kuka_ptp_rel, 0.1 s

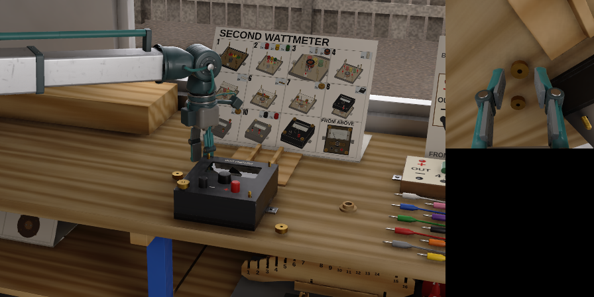R joints -41 85 235 235 0 -86 -8, 753 604 36, 0 0 -100, 76 -65 0, 37. Torso joints 607. Base. Camera 1167 -916 702, -22 90 -38, 97 24 1

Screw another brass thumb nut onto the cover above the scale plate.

PTP_REL {A1 -0.01, A2 -0.24, A3 0.0, A4 0.1, A5 0.00, A6 0.24, A7 0.01}
